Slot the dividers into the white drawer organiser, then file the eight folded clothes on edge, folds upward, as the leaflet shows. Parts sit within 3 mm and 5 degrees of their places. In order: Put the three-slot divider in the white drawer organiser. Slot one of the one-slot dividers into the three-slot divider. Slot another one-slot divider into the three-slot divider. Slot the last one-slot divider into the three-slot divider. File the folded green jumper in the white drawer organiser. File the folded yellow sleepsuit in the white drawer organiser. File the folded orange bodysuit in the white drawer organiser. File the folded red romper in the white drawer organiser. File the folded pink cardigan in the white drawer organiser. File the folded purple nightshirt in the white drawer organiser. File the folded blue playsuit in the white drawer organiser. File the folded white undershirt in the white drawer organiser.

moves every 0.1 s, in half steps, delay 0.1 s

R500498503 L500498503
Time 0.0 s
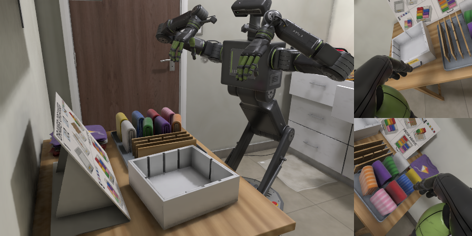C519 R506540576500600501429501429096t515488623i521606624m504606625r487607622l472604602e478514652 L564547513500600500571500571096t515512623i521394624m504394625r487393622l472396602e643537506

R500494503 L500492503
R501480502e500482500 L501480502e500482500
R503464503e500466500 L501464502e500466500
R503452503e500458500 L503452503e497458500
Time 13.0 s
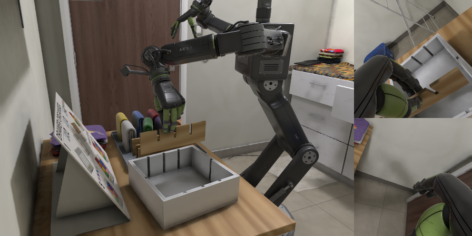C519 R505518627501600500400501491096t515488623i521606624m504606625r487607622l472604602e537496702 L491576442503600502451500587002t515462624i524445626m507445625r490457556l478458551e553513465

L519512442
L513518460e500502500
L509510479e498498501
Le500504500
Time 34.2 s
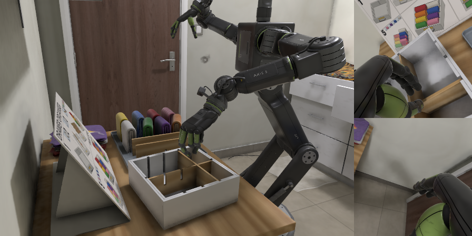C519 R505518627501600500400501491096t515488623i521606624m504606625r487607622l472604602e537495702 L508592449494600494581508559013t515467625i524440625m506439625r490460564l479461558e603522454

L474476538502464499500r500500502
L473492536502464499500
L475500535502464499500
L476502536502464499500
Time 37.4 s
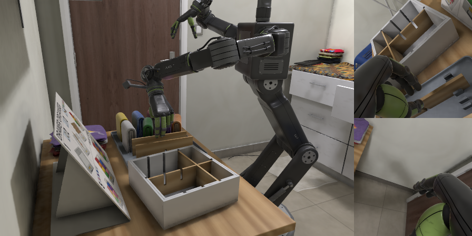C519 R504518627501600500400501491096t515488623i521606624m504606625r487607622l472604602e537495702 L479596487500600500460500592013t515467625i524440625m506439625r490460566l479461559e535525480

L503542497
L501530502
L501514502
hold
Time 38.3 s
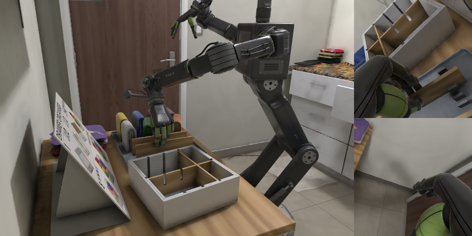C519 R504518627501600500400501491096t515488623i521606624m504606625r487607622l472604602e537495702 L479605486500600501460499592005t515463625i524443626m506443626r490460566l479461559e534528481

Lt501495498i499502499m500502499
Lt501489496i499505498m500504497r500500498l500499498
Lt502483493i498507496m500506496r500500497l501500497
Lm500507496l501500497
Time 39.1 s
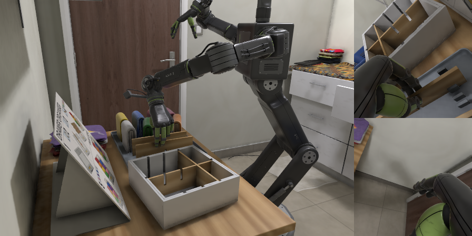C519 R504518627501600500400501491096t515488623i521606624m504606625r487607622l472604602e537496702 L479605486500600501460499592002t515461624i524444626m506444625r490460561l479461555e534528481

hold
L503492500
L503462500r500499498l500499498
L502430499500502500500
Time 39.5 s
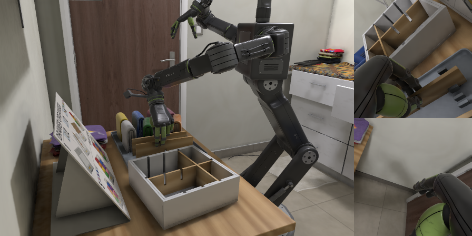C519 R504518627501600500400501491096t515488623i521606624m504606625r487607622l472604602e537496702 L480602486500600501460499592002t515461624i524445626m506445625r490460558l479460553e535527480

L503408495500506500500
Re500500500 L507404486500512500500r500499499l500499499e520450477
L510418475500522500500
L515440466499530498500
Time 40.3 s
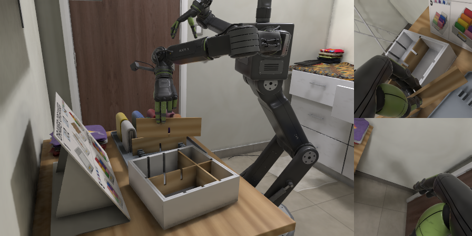C519 R504518627501600500400501491096t515488623i521606624m504606625r487607622l472604602e537495702 L484579474501600500496500600001t515461624i524445626m506445625r490458556l478459551e550514467

L517496462500534500500
L517496462499536498500
L517494462499536498500
L517494462500534500500
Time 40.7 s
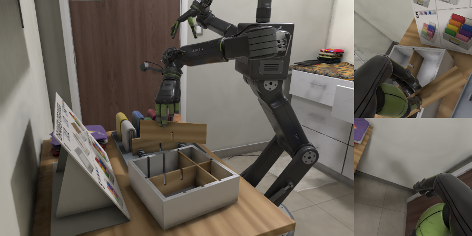C519 R505518627501600500400501491096t515488623i521606624m504606625r487607622l472604602e537495702 L487578465502600499523500597001t515461624i524445626m506445625r490458556l478459551e562515460

L517496462500534500500e554498480
L517496462500536500500
L519494463500536500500
L519494463500534500500
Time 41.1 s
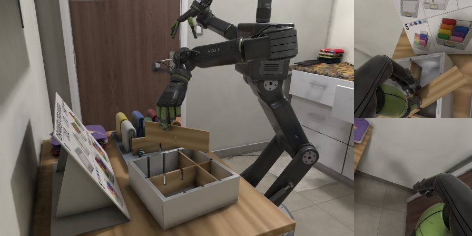C519 R504518627501600500400501491096t515488623i521606624m504606625r487607622l472604602e537496702 L491578456502600499548500588001t515461624i524445626m506445625r490458556l478459551e575516456

L517494462498534501500
L517496462498534501500
L517496462500536500500
L516496463499536498500
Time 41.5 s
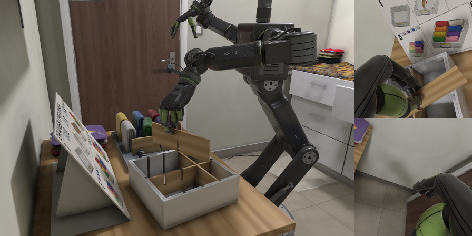C519 R505518627501600500400501491096t515488623i521606624m504606625r487607622l472604602e537496702 L494578448502600498570500572001t515461624i524445626m506445625r490458556l478459551e587518454

L515498466499532498500
L515502469500528500500
L513510476500524500500
L510516484500518500500
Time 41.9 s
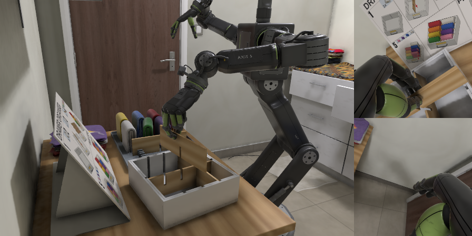C519 R505518627501600500400501491096t515488623i521606624m504606625r487607622l472604602e537496702 L497579440502600497584500554001t515461624i524445626m506445625r490458556l478459551e593520454

L506512492
L502502499498502501500
hold
L503496503
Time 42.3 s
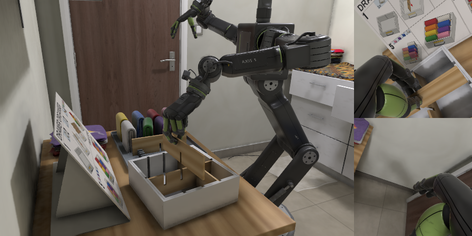C519 R504518627501600500400501491096t515488623i521606624m504606625r487607622l472604602e537496702 L497581439502600497586500551001t515461624i524445626m506445625r490458556l478459551e594520454

hold
hold
L503496503
L502496506
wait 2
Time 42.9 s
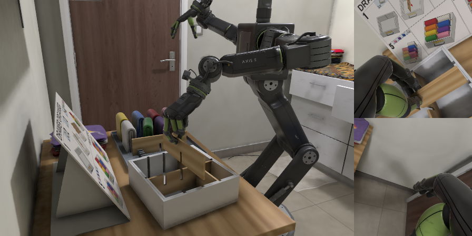C519 R504518627501600500400501491096t515488623i521606624m504606625r487607622l472604602e537496702 L498581439502600497586500551001t515461624i524445626m506445625r490458556l478459551e594520454

hold
L501502502
L503506500501500502500
L503508500
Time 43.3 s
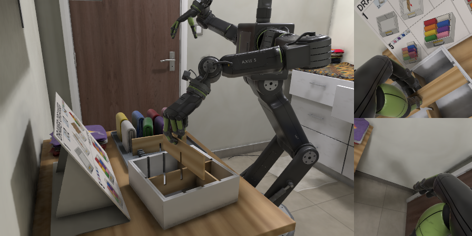C519 R504518627501600500400501491096t515488623i521606624m504606625r487607622l472604602e537496702 L498582439501600497586500551001t515461624i524445626m506445625r490458556l478459551e594520454

L503510500500500503500
L501510502
L501508502
L500508503
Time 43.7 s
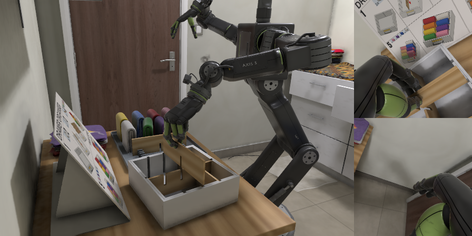C519 R505518627501600500400501491096t515488623i521606624m504606625r487607622l472604602e537496702 L498585439500600497586501551001t515461624i524445626m506445625r490458556l478459551e594520454

L501508502
hold
L503498503
hold
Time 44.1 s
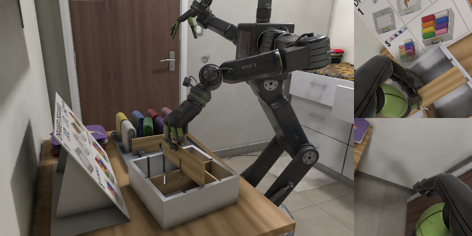C519 R504518627501600500400501491096t515488623i521606624m504606625r487607622l472604602e537496702 L498586439500600497586501551001t515461624i524445626m506445625r490458556l478459551e594520454

hold
L501498502
L501502502
L501506502
L501506502
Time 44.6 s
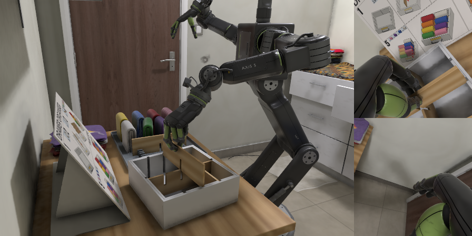C519 R504518627501600500400501491096t515488623i521606624m504606625r487607622l472604602e537496702 L498587439500600497586501551001t515461624i524445626m506445625r490458556l478459551e593520454

L503506503
L503508503
L503508503
L503508503500500503500
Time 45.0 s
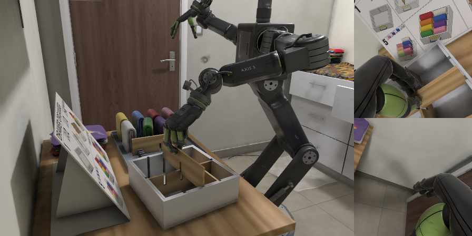C519 R504518627501600500400501491096t515488623i521606624m504606625r487607622l472604602e537496702 L498590439500600497586501551001t515461624i524445626m506445625r490458556l478459551e593521454

L503508503
L503508500
L501508502
L503508503
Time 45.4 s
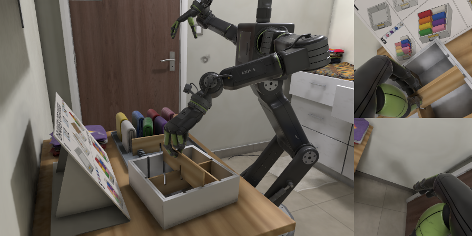C519 R505518627501600500400501491096t515488623i521606624m504606625r487607622l472604602e537496702 L498592439499600497586503551001t515461624i524445626m506445625r490458556l478459551e592521454

L503508503
L501508502
L501508502
L503506503
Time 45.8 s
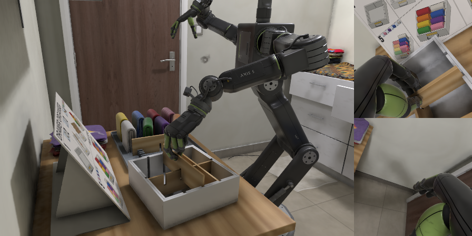C519 R504518627501600500400501491096t515488623i521606624m504606625r487607622l472604602e537496702 L498595439499600497586503551001t515461624i524445626m506445625r490458556l478459551e592521454

L503506503
L503508503i498510496m499507497
L501510502
L501508502
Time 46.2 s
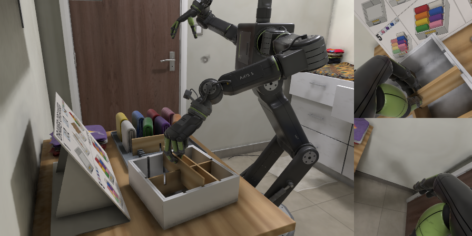C519 R504518627501600500400501491096t515488623i521606624m504606625r487607622l472604602e537496702 L498597439499600497586503551001t515461624i524445626m506444625r490458556l478459551e591521454

L503508503
L503508503
L503508503
L504508502
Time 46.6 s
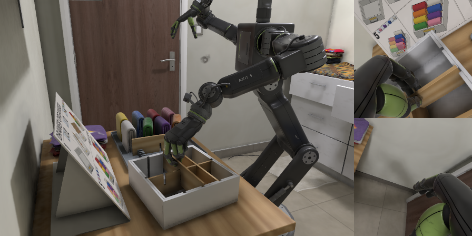C519 R504518627501600500400501491096t515488623i521606624m504606625r487607622l472604602e537496702 L498600439499600497586503551001t515460624i524445626m506444625r490458556l478459551e590521454

L504508502
L503508503
L503508503
L503508503
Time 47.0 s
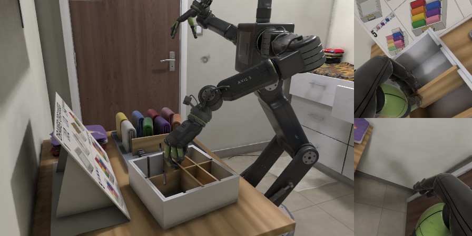C519 R504518627501600500400501491096t515488623i521606624m504606625r487607622l472604602e537496702 L498602439499600497586503551001t515460624i524445626m506444625r490458556l478459551e589522454

L504508502
L504506502
Lt501485495
hold
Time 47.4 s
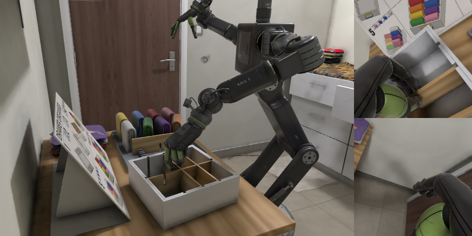C519 R504518627501600500400501491096t515488623i521606624m504606625r487607622l472604602e537496702 L498604439499600497586503551002t514461625i524444626m506444626r490458556l478459551e588522454

hold
Lt501490497i499507498m500505498
Lt500497499i500502499m500502499
Lt500501500i500499500m500499500
Lt500503500i500497500m500497500
Lt500506500i500495500m500495500r500500501
Lt500506499i499496499m500495499r500502503l501502503
Lt500504500m500498500r500502506l501502505
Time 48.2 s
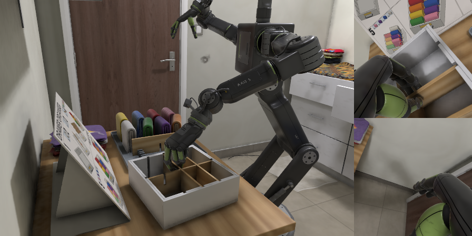C519 R505518627501600500400501491096t515488623i521606624m504606625r487607622l472604602e537496702 L498604439499600497586503551010t514465625i524440626m506440626r490458557l478459551e588522454

Li499500500r500501504l500501504
L500488503500498500500l500501502
L498456504i500501500r500500502l500500502
L497426508500494500500
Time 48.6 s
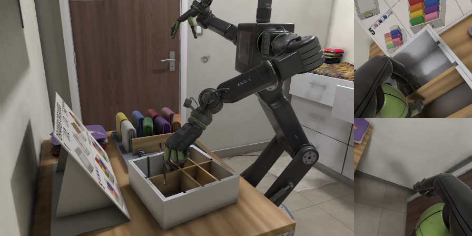C519 R504518627501600500400501491096t515488623i521606624m504606625r487607622l472604602e537496702 L498602439499600497585502552014t514468625i523439626m506439626r490459561l478461556e590521454

L492414525503484500500r500500502
L487424540507474499500r500500502l500500502
L482452550507468496500r500500502e469488500
Re501498502 L477482554507466496500r500500502e450484503
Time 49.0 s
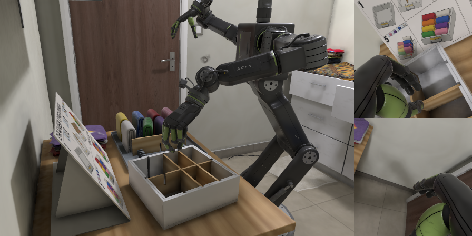C519 R505518627501600500400501491096t515488623i521606624m504606625r487607622l472604602e537495702 L496586445499600501577500564014t514468625i523440625m506439626r490460564l478461558e588520454

L477498554509464498500l501500501
L482502552509464498500l501500501
L483502554507464496500
L481502555507464496500
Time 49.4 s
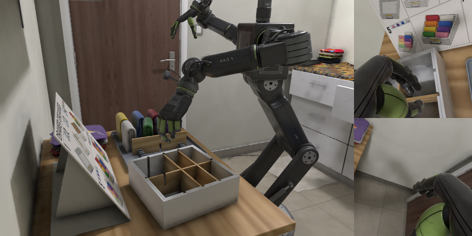C519 R504518627501600500400501491096t515488623i521606624m504606625r487607622l472604602e537495702 L491586457500600507557494582014t514468625i523440625m506439626r490459566l479461559e576517456

L480504554509464498500
L482504552509462498500
L482502552509464498500e439492524
L483504554507464496500e437490528
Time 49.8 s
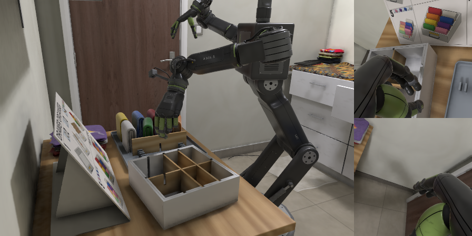C519 R504518627501600500400501491096t515488623i521606624m504606625r487607622l472604602e537495702 L486587469499599514531487594014t514468625i523440625m506439626r490459566l479461559e563516460

L482502552506464498500
L482504552507464499500
L482504552509464498500
L482504552509464498500
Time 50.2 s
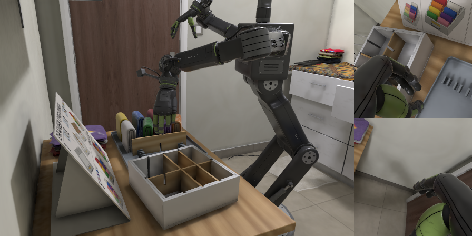C519 R504518627501600500400501491096t515488623i521606624m504606625r487607622l472604602e537495702 L482589480496598519504481598014t514468625i523440625m506439626r490459566l479461559e551516466

L483504554509464498500
L483504554509464498500
L482506550509466498500
L485510544506470498500e460508537
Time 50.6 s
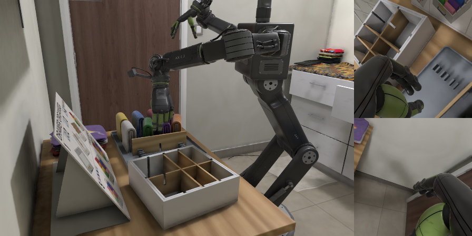C519 R504518627501600500400501491096t515488623i521606624m504606625r487607622l472604602e537495702 L477590492492597524477475594014t514468625i523440625m506439626r490459566l479461559e541518474

L490518535504476499500e469508529
L494522524504484499500
L498512513503492500500
hold
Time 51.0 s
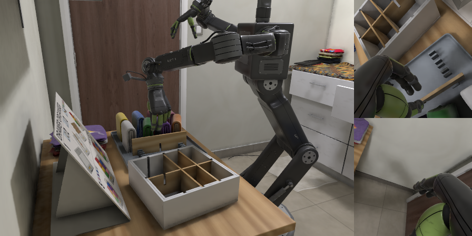C519 R504518628501600500400501491096t515488623i521606624m504606625r487607622l472604602e537495702 L474594499490596526462472588014t514468625i523440625m506439626r490459566l479461559e536520478

hold
hold
L502498499
L503502497
